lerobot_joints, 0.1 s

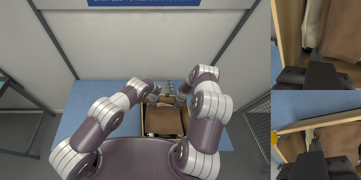R joints 16 54 38 71 1 18 73, 445 -299 97, -1 1 -100, -100 0 1, 3. L joints -39 72 20 52 0 36 -51, 447 -118 96, -1 1 -100, -100 0 1, 2. Torso joints 891. Base. Head 0 56. Camera 15 -3 955, 56 0 -83, 0 -100 0
{"right_j1.pos": 16.0, "right_j2.pos": 53.6, "right_j3.pos": 37.9, "right_j4.pos": 71.0, "right_j5.pos": 0.6, "right_j6.pos": 17.9, "right_j7.pos": 73.4, "right_grip.pos": 3, "left_j1.pos": -38.5, "left_j2.pos": 72.3, "left_j3.pos": 20.2, "left_j4.pos": 52.1, "left_j5.pos": -0.4, "left_j6.pos": 35.9, "left_j7.pos": -51.3, "left_grip.pos": 3, "t1.pos": 891.5, "forward.pos": 0.0, "left.pos": 0.0, "turn_left.pos": 0.0, "pan.pos": 0.0, "tilt.pos": 56.0}

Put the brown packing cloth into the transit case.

{"right_j1.pos": 15.9, "right_j2.pos": 55.0, "right_j3.pos": 37.4, "right_j4.pos": 69.7, "right_j5.pos": 0.6, "right_j6.pos": 18.3, "right_j7.pos": 73.5, "right_grip.pos": 2, "left_j1.pos": -38.2, "left_j2.pos": 73.9, "left_j3.pos": 19.4, "left_j4.pos": 50.5, "left_j5.pos": -0.5, "left_j6.pos": 36.5, "left_j7.pos": -51.5, "left_grip.pos": 1, "t1.pos": 891.5, "forward.pos": 0.0, "left.pos": 0.0, "turn_left.pos": 0.0, "pan.pos": 0.1, "tilt.pos": 56.0}
